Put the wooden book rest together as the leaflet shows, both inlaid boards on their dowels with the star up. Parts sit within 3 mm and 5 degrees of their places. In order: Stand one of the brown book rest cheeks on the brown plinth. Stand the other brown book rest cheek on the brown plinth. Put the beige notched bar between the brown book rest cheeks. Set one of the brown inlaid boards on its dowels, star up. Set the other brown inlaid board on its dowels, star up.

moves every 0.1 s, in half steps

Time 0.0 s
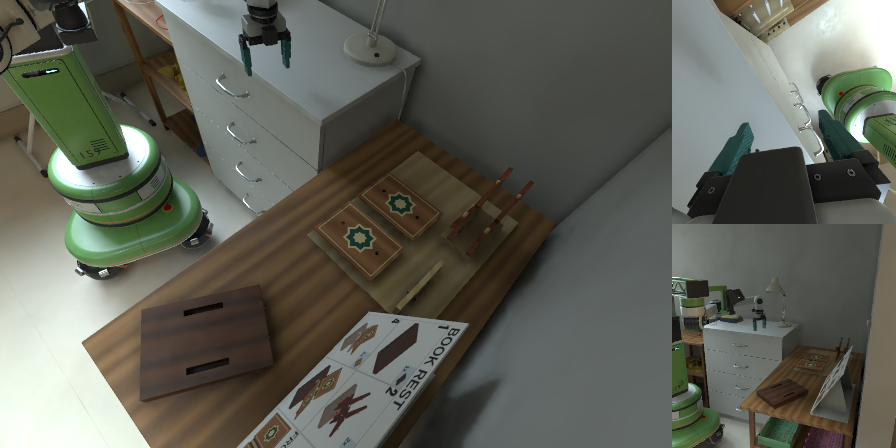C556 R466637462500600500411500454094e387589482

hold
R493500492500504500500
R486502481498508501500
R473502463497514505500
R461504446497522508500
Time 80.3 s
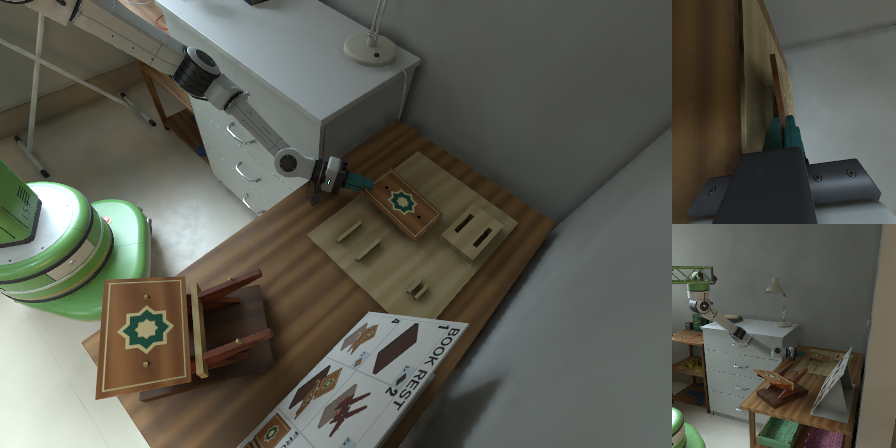C556 R541680402597515482514401497008e421639455

R500482500
R500464500
R500440500e490500526
R498418499e492496533
R497398497e497488537
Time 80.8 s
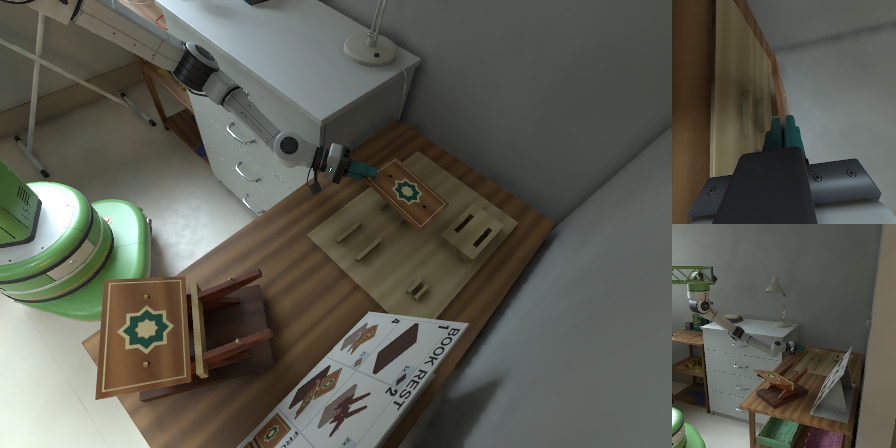C556 R541666402597515482515401497008e419639460

R492390493500500497500e504480538
R478394483500502494500e504478538
R462404467501506493500e501482533
R443426447502510489500e494494522
R429446435503512487500
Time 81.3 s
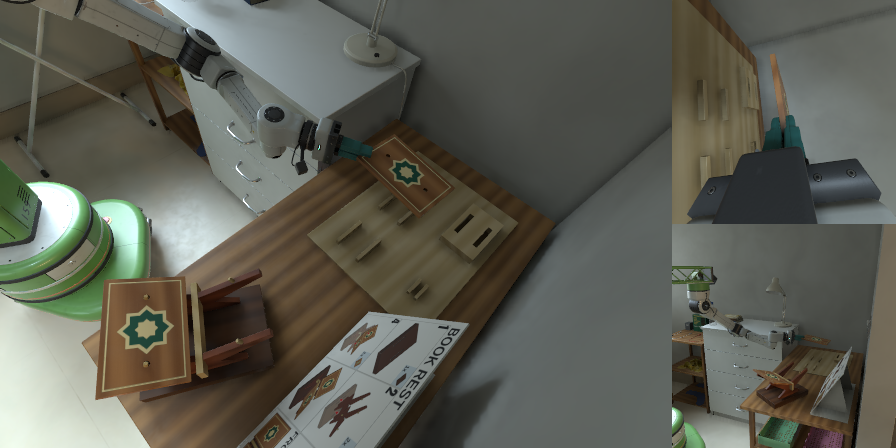C556 R531642393597510477509401495008e420634469

R420470427503514487500
R417486425502514486500
R416494423503514484500e479528487
R416496423505514486500e484522488
R416496423503516487500e485522484
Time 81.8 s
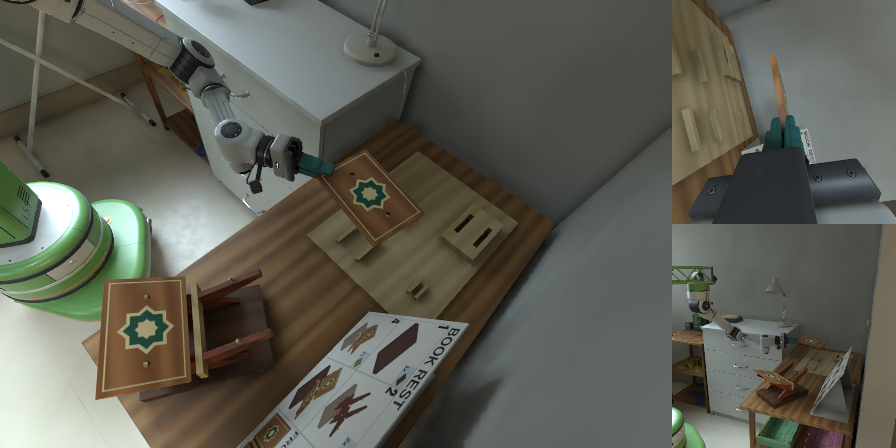C556 R508639373594500465496401491008e414640468

R414496422503516487500e485522481
R413496423502514486500e487520478
R413496423502514486500e491518474
R414496425503514487500e493518472
R414496425503514487500e495516469
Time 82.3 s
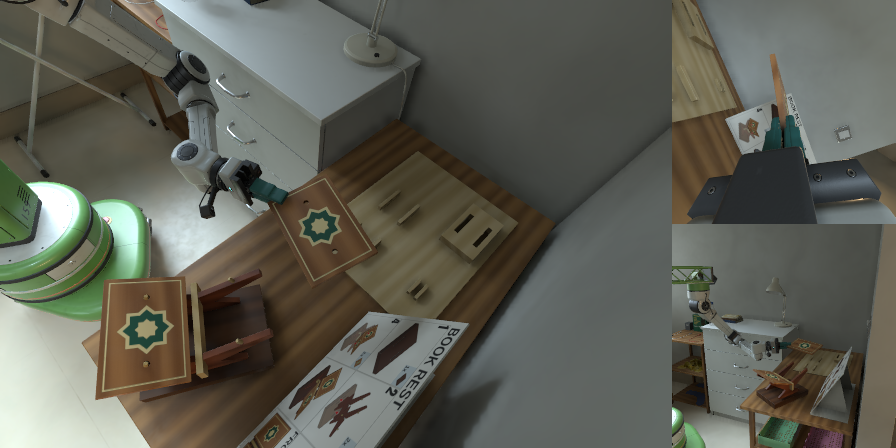C556 R485638353587490453483402489008e411646461

R414496425503514487500e495514466
R413496423503516487500e498512463
R413496423502516486500e500510460
R413500423502514486500e499512456
R416512426503514487500e497512455
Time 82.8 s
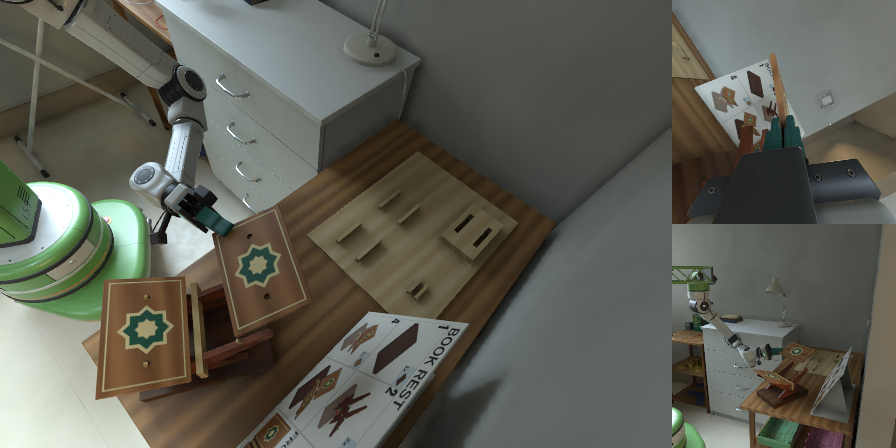C556 R461638332579482441470405489008e410649451

R423528433503514487500e496510456
R443548450502510491500e494510465
R465562470501506496500e493508475
R485554487500502497500e495506485
R494538495e497502492
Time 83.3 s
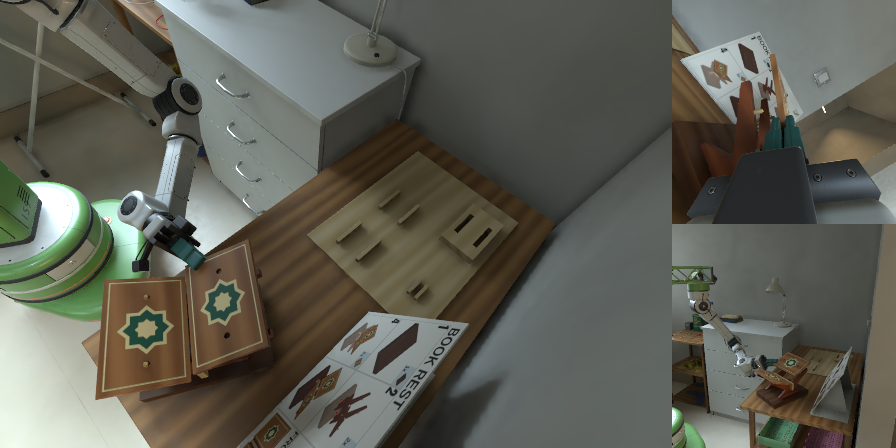C556 R450651323574478436464407490008e409652442

R498520499e497502497
hold
hold
hold
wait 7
R507508501498502499500
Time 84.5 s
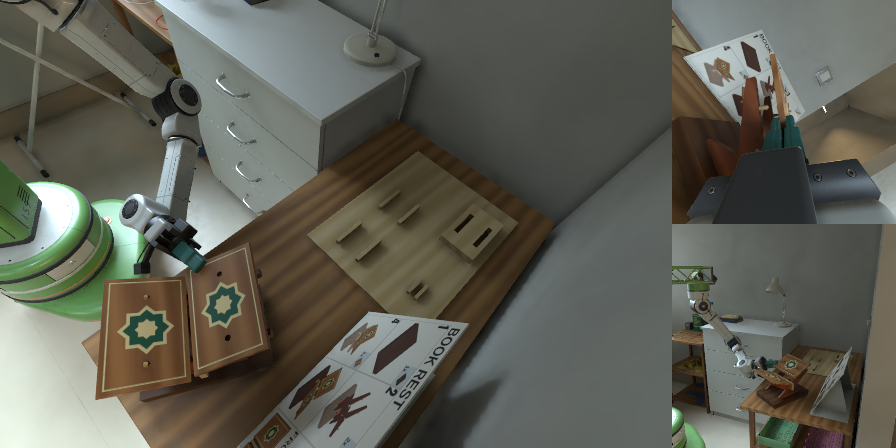C556 R450653323574479436464407490008e408652442

R511518502
R511522502500502497500
R509520502
R507518504
R506518502
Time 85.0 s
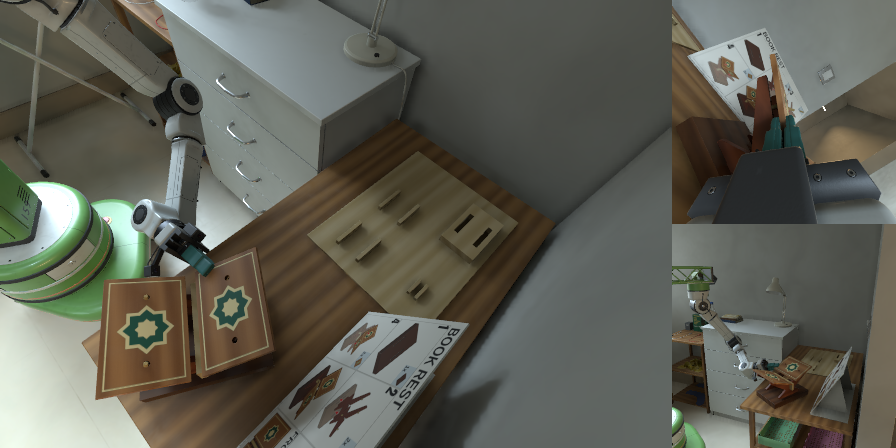C556 R453658323572478435463408490008e409651442

R506516502
R506512502
R503506500500500500500
Re507496498
hold
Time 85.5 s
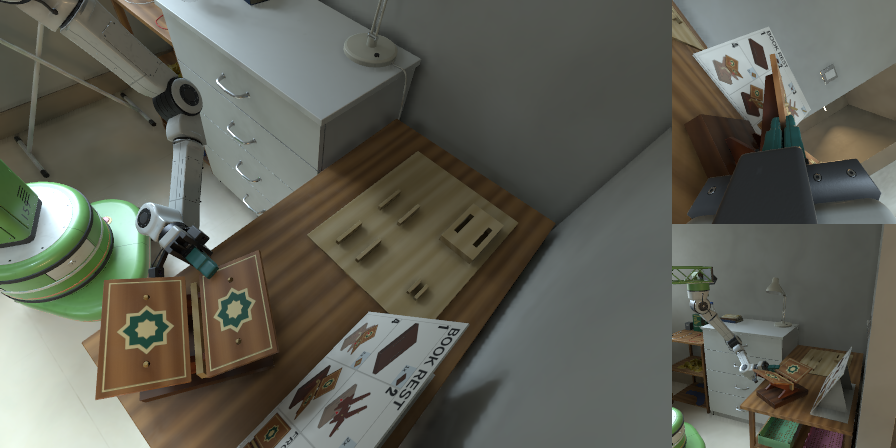C556 R454661324573478435463407490008e410651441

hold
hold
R502500501500500500516
hold
hold
R500500500
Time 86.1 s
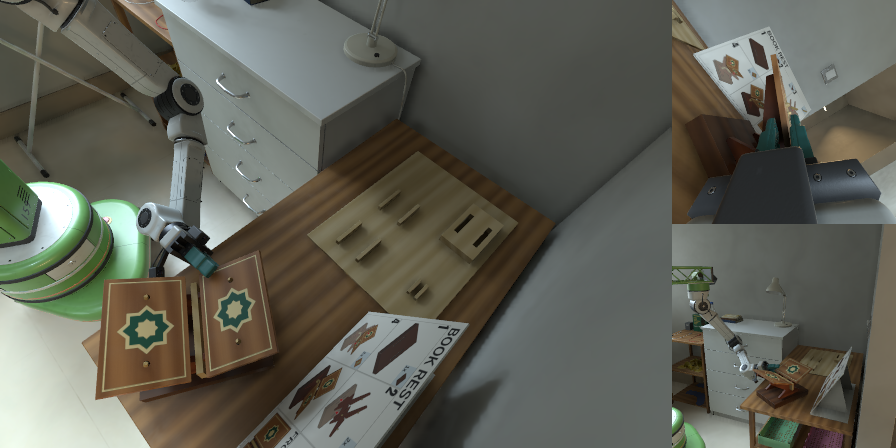C556 R454661324572478435464407490024e410651442

hold
hold
R493500505
R481504515
R465508531
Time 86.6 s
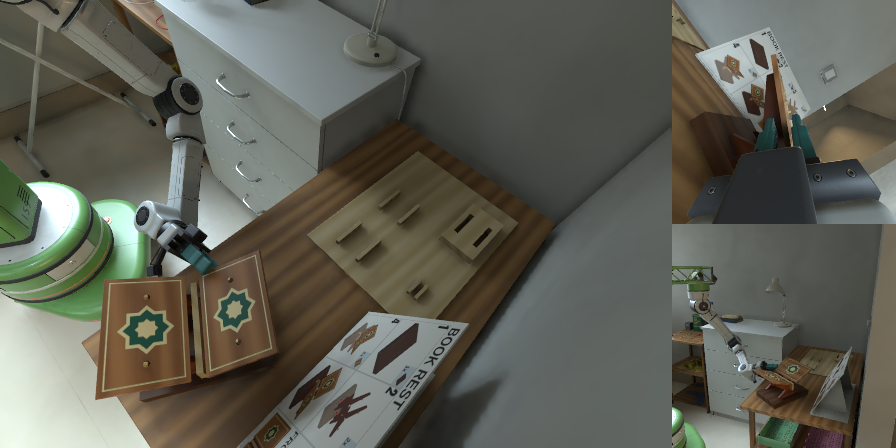C556 R451662326572478435463407490024e409652443

R449508546e477508547
R445492550500500500536e481504552
R450466544e485500551
R461454532e490498542
R474458520e495496527
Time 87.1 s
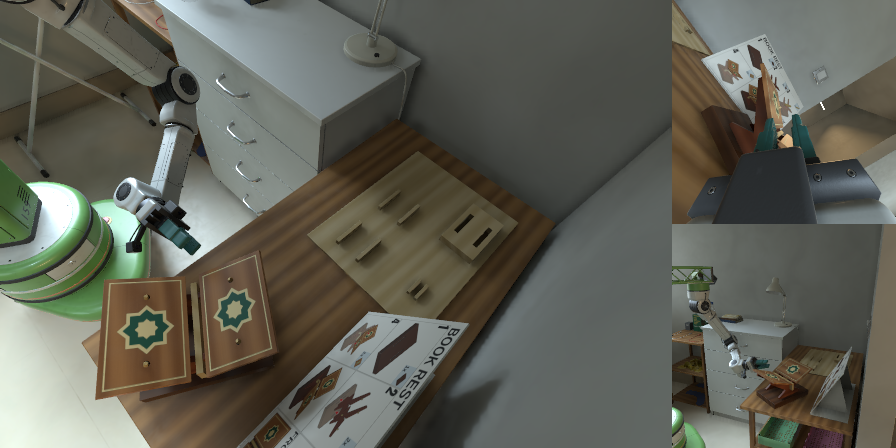C556 R440657337572479434464407490024e404653456

R488472511
R496488505
hold
hold
hold
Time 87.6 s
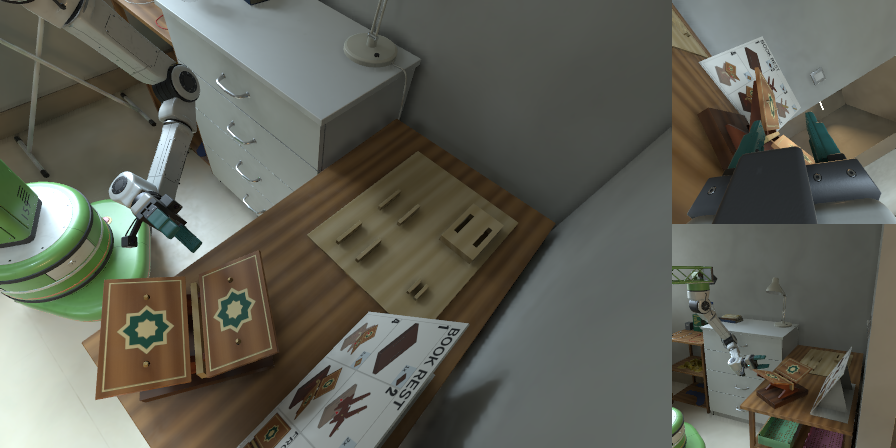C556 R438653338572478435464407490060e404652457

hold
hold
hold
hold
hold
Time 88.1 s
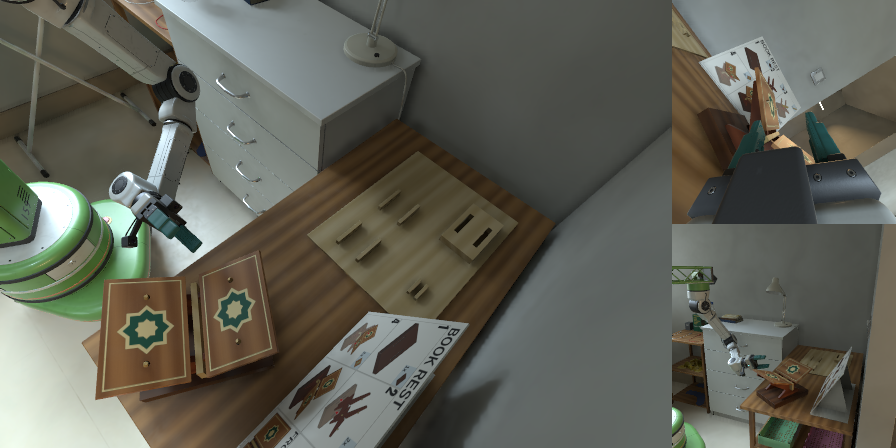C556 R438653338572478435463407490060e404652457

hold
hold
hold
hold
hold
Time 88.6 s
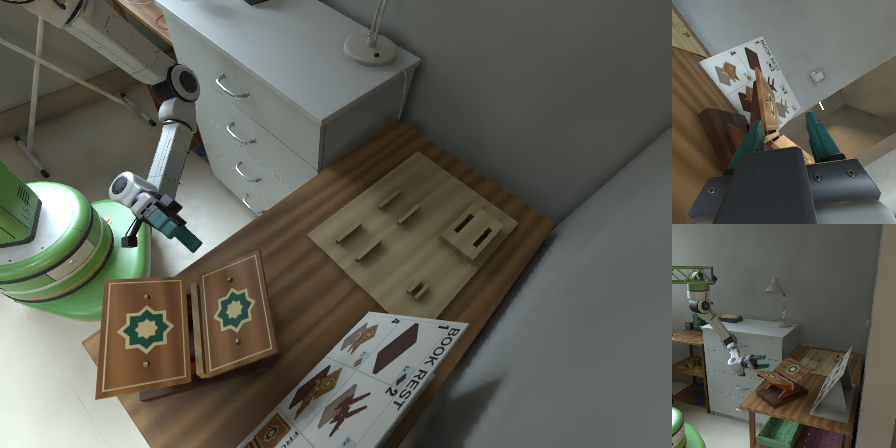C556 R438653338572478435463407490060e404652457

done
